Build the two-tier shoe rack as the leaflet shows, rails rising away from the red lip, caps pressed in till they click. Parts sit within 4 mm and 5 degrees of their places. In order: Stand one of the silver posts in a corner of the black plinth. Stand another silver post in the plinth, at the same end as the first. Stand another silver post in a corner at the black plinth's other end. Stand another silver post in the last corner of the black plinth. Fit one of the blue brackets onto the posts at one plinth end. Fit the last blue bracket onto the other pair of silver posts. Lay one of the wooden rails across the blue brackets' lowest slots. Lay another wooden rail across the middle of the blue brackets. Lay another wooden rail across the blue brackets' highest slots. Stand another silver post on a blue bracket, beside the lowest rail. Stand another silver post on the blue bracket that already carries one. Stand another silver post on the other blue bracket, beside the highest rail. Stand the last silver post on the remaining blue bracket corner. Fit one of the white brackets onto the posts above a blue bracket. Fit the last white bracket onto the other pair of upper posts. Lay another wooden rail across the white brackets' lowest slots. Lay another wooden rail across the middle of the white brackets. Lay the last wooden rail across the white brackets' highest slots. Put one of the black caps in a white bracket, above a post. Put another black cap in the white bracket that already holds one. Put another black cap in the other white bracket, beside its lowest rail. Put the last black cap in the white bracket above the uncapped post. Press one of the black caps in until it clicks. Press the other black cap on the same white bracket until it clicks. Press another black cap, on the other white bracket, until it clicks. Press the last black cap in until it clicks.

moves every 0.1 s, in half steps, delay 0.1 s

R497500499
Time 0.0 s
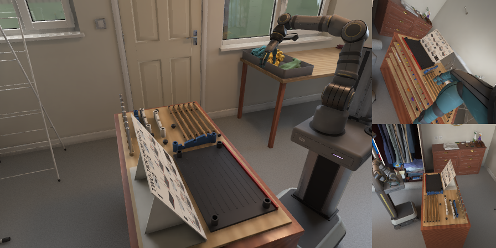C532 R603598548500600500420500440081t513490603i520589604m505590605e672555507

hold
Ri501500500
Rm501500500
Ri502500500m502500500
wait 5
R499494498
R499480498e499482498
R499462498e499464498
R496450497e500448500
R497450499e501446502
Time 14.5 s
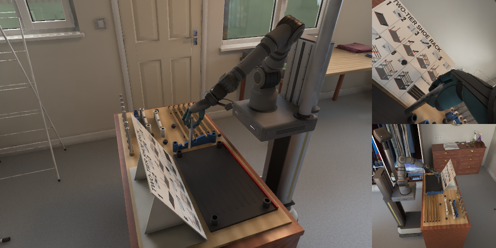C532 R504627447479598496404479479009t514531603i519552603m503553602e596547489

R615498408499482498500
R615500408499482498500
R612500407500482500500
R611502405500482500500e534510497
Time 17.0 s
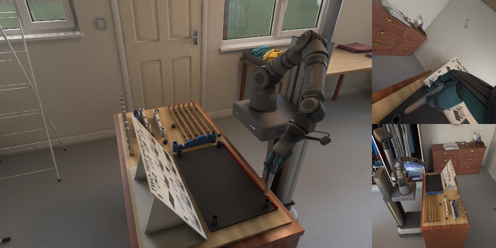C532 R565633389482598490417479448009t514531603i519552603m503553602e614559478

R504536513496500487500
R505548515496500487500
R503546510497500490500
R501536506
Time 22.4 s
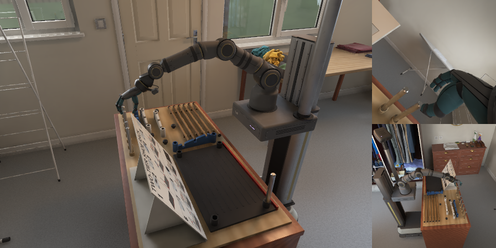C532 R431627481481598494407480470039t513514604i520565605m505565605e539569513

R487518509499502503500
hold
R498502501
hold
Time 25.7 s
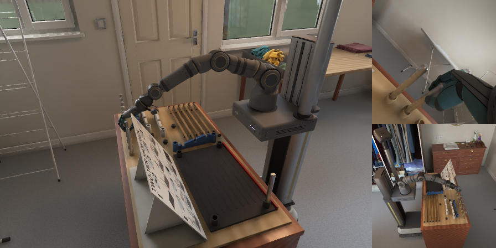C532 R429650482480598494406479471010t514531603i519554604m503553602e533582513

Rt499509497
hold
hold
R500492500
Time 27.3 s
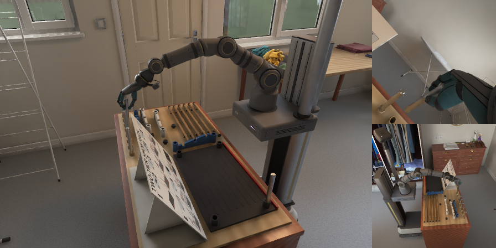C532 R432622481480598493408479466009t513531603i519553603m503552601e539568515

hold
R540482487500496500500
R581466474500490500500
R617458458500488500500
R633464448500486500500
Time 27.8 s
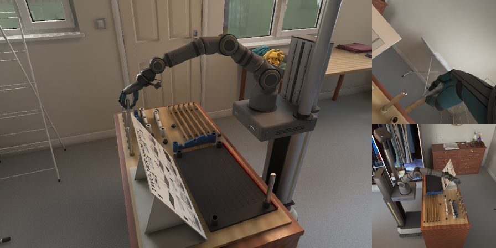C532 R437620479481598492409479464009t513531603i519553603m503552601e543563516

R634476436500486500500
R631484431499486498500
R627490424499486498500
R625496418499486498500
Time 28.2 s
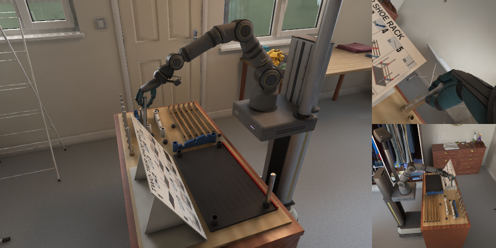C532 R457615470480598491412478458009t513531603i519553603m503552601e557550516

R619500412502486499500
R617504407502486499500
R610508401502486499500
R605510397499486498500
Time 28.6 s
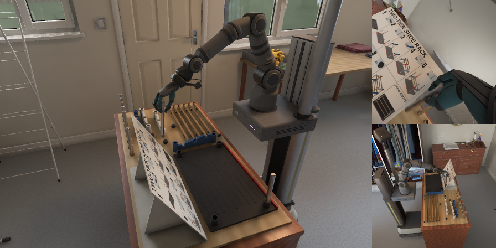C532 R476615457481598490415479451009t513531603i519553603m503552601e569544512

R598512391499488498500
R594514387499488498500
R589516382500486500500
R585520378500486500500
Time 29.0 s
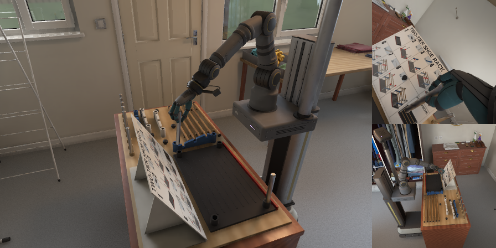C532 R492617440483598488419479445009t513531603i519553603m503552601e576543506

R577520375500486500500
R570522372498486501500
R564524368498486501500
R559526366498486501500
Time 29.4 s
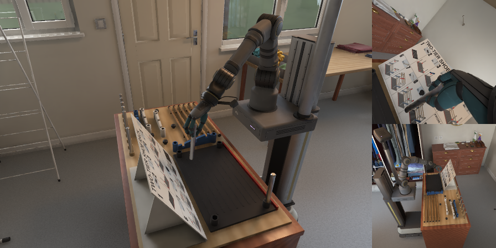C532 R505620420484598487423479439009t513531603i519553603m503552601e579545496

R552528365500486500500
R545530364499486498500
R537534363499486498500
R529536365497486499500
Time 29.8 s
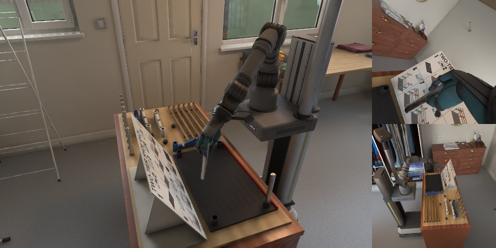C532 R514624399485598486428479434009t513531603i519553603m503552601e579552484

R520536383498488501500
R512532407
R506526439498494501500
R502520463
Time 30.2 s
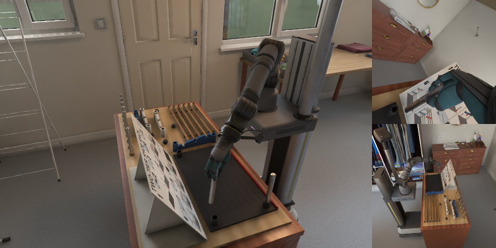C532 R518630379486598485432479429009t513531603i519553603m503552601e576565472

R500512482
hold
hold
hold
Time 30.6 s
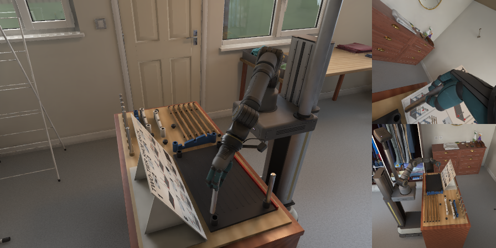C532 R518633374486598484433479428009t513531603i519553603m503552601e574570469

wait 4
R496498502
hold
hold
R499498503
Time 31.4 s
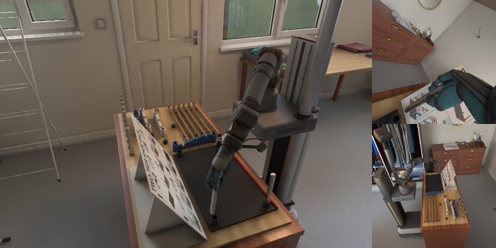C532 R518633374486598484433479428009t513531603i519553603m503552601e574570469

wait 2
R503516505504498494500
R504532509507498488500
R503546510508500485500
R501546506507500488500
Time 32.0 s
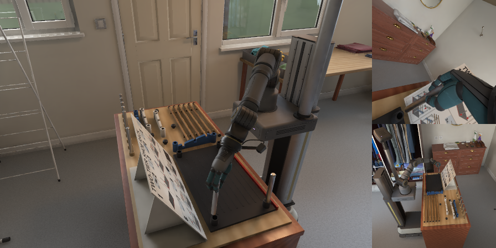C532 R518636375489598486433483428009t513531603i519553603m503552601e573570469

R502536504
R499528503
hold
hold
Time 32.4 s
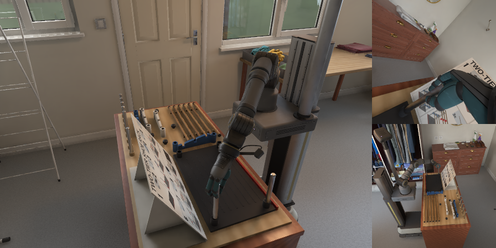C532 R519642375493599489433487427009t513531603i519553603m503552601e571573468

hold
hold
R501522502
R501540502
R501542502
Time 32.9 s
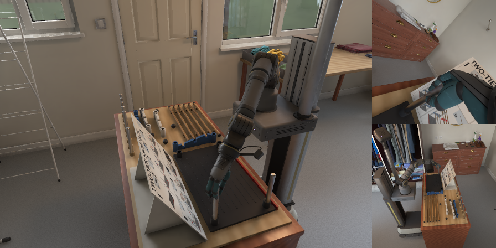C532 R519643375493599489433487427009t513531603i519553603m503552601e571574468

hold
hold
hold
hold
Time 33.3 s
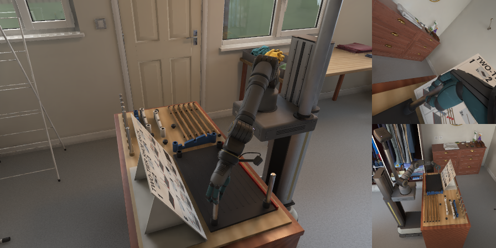C532 R519648375493599489433487427009t513531603i519553603m503552601e571576467

Rt500507498i500497499m500497499
R499496503t500502500i500499500m500499500
R499492503t500499500i500501500m500501500
R499484503t500499500
R498468501t500499499i500502500m500502500
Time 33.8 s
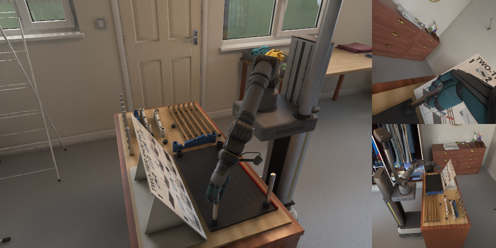C532 R519648375493599489433487427011t513530604i519554603m503553601e571576467

R497448504t500498499i500503500m500503500
R496416504500504500500t500492500i500507501m500507501
R490388512498506501500t500486501i500510502m501511503
R475380530499512503500t500487501i501508501m502509503
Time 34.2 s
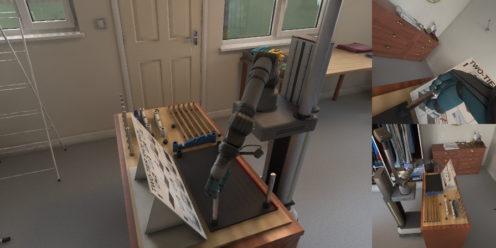C532 R518639375493599489432487428021t513525604i519559604m503558602e571573468

R454384552499516503500
R433400573499520503500t499495500i501501500m501501501
R418414587499522503500
R411428595499522503500
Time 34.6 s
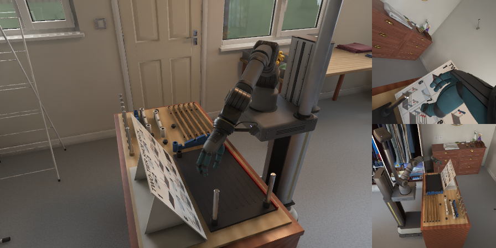C532 R511622383491599489426485434039t513514604i520565605m505565605e571565474

R406440600500524504500m501500500
R405450601500524504500
R404456603500522504500
R400460605499522503500
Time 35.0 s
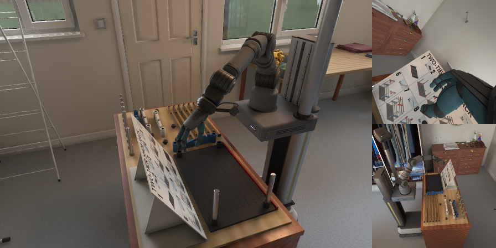C532 R497612398487599490419484444040t512513604i520565605m506565605e570558481

R401464607499522503500
R400468605499524503500
R401474607500524504500
R399478608500522504500
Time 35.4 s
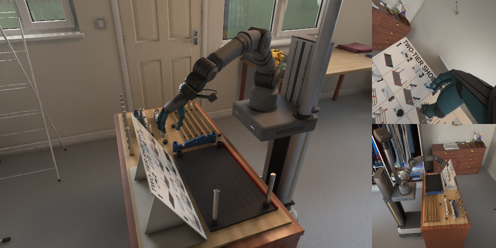C532 R482607414485598491413482454040t512513604i520565605m506565605e566555487

R397482609500522504500
R397486609499522503500
R397492609499522503500
R399498608499516503500
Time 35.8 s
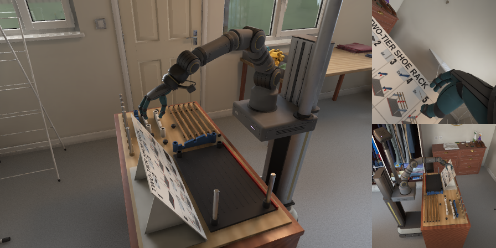C532 R466604431482598493408480465040t512513604i520565605m506565605e561555491

R397504609501510502500
R399510608
R399520608
R402534604
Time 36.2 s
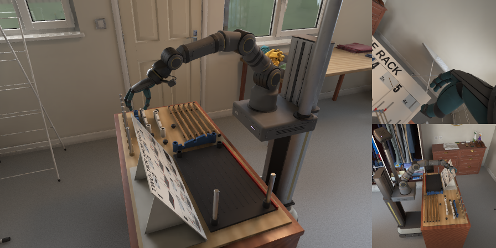C532 R450605448481598494407480470040t512513604i520565605m506565605e553559496

R408550599
R425578579
R446602558
R469614533
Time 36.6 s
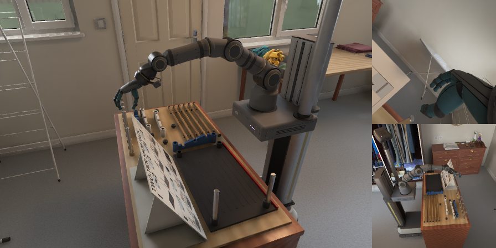C532 R436613463481598494407480470040t512513604i520565605m506565605e543567502

R487610515
R496578506
hold
hold
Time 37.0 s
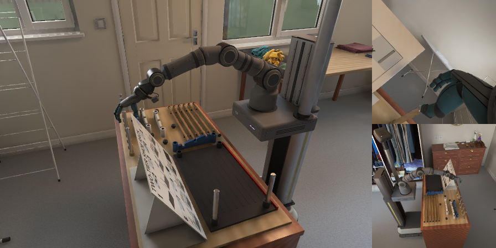C532 R433629465481598494407480470040t512513604i520565605m506565605e539573504

R501504502
hold
hold
B500497500
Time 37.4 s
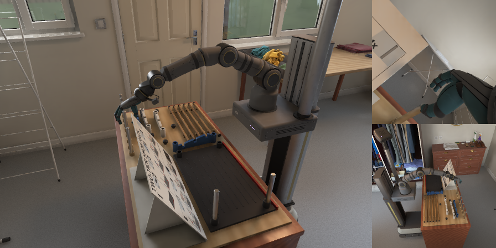C532 R433631465480598494407479470040t512513604i520565605m506565605e539573504

R500498500 B500486500
B499471500
B499456500
B498445500
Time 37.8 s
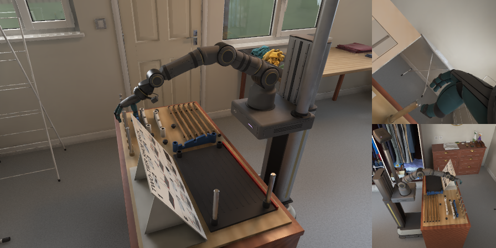C532 R431631472480598494407480470040t512513604i520565605m506565605e537573508

B498438501
B498437501
B499440500
B499447500
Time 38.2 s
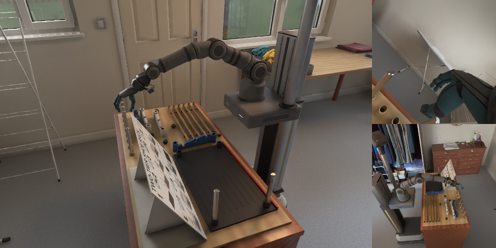C532 R425630496480598494407479470040t512513604i520565605m506565605e531573531

B499458500
B499473500
hold
hold
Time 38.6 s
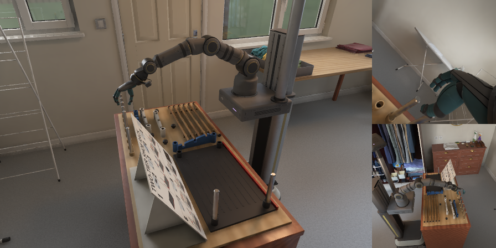C532 R421630511480598493407479470040t512513604i520565605m506565605e526573548

hold
hold
hold
hold
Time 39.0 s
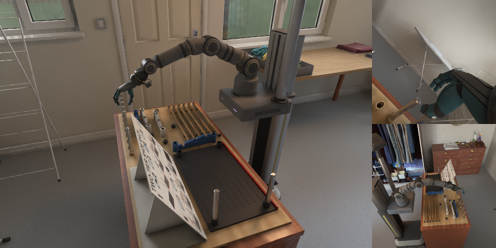C532 R421630510480598494407479470040t512513604i520565605m506565605e526573548

hold
R496532497
R492566493t500505500i500498500m500498500
R494596492500502500500t500502500
R496600496t500504500
